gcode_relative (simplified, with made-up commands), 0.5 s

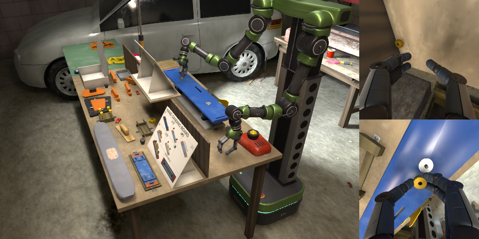R 441 -611 165, -3 -3 -100, -74 -67 5, 18, tips 0 -18 145, 12 16 146, -12 18 146. L 562 210 49, 53 7 -84, -83 22 -51, 30, tips 0 23 145, 12 -24 146, -12 -24 146. Base. Camera 1340 1359 1154, -34 -77 -54, -91 41 -1

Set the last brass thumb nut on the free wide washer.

T1 G91 G1 X0.0 Y0.0 Z0.0 A0.0 B0.0 C0.0 S2.9
T2 G91 G1 X38.0 Y-5.0 Z-3.7 A9.9 B15.0 C-25.8 S31.9
T2 M100 (thumb) 0.0 0.5 0.6
T2 M100 (index) 0.0 0.7 0.6
T2 M100 (middle) 0.0 0.6 0.6
